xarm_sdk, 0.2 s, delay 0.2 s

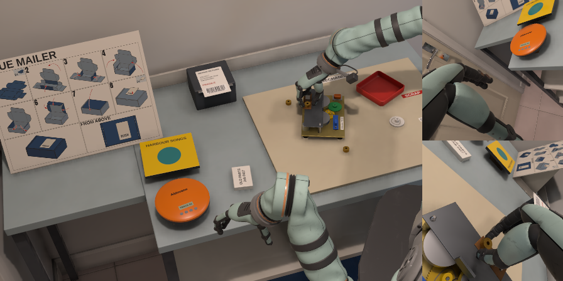R 424 -442 67, -1 -1 -100, 89 47 -1, 9, tips 13 25 104, 14 55 106, 6 38 53. L 391 103 194, 0 0 -100, -100 0 0, 81, tips 13 10 103, 18 -89 104, 3 -89 105. Base. Camera 84 775 1222, 33 -62 -71, -92 -39 -8
right.set_servo_cartesian([423.7, -441.5, 67.0, -179.2, 0.1, 117.7])
right.set_gripper_position(90)
right.move_thumb(12.8, 24.9, 104.4)
right.move_index(13.8, 54.5, 106.2)
right.move_middle(5.5, 37.7, 53.2)
left.set_servo_cartesian([390.7, 102.7, 193.8, 179.9, 0.1, -90.0])
left.set_gripper_position(850)
left.move_thumb(12.8, 10.3, 103.3)
left.move_index(17.8, -89.0, 104.3)
left.move_middle(3.4, -89.5, 105.3)
base.move(0.0, 0.0, 0.0)

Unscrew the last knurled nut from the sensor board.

right.set_servo_cartesian([424.9, -439.7, 66.3, -179.5, -0.1, 78.9])
right.set_gripper_position(105)
right.move_thumb(13.0, 23.5, 104.5)
right.move_index(13.8, 55.2, 105.2)
right.move_middle(5.5, 37.2, 54.1)
left.set_servo_cartesian([391.5, 102.4, 193.6, 180.0, 0.0, -90.0])
base.move(0.0, -0.1, 0.0)
